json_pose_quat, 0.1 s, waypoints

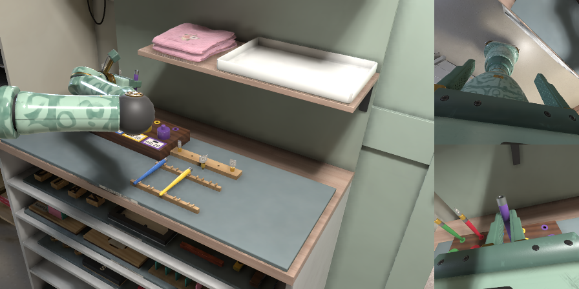R 565 -422 1070, 86 -40 -32, -42 -91 1, 12. L 349 -1 1213, 0 0 -100, 0 -100 0, 110. Base. Camera -634 -789 1609, 85 7 -52, 11 -99 5
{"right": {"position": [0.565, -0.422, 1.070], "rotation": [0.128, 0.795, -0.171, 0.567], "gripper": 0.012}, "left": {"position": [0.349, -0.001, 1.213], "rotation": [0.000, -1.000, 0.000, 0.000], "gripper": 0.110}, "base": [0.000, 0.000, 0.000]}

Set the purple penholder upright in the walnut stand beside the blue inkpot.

{"right": {"position": [0.617, -0.393, 1.047], "rotation": [0.145, 0.725, -0.158, 0.654], "gripper": 0.000}, "left": {"position": [0.348, -0.001, 1.213]}}
